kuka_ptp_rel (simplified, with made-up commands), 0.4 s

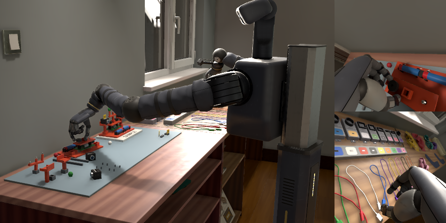R joints 64 66 -45 93 47 -92 49, 573 -499 211, -4 -8 -100, 81 -59 1, 13, tips 15 27 124, 15 66 126, 7 44 74, -10 40 66, -22 39 60. L joints 71 19 -61 50 25 -91 83, 728 281 77, 0 0 -100, -50 -87 0, 18, tips 15 -23 125, 15 -70 125, 6 -44 74, -10 -40 66, -22 -39 59. Torso joints 609. Base. Camera -587 1343 551, 61 -77 -21, -78 -62 2

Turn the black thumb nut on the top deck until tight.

R: PTP_REL {A1 -0.04, A2 0.01, A3 0.00, A4 -0.10, A5 0.03, A6 0.10, A7 -0.06}
R: GRIP(12.0)
L: PTP_REL {A1 0.19, A2 -0.28, A3 0.01, A4 -0.86, A5 -0.06, A6 0.43, A7 -0.30}
L: GRIP(10.9)
L: SET_thumb({thumb_x -0.1, thumb_y -6.1, thumb_z 0.4})
L: SET_index({index_x 0.1, index_y 3.9, index_z 0.9})
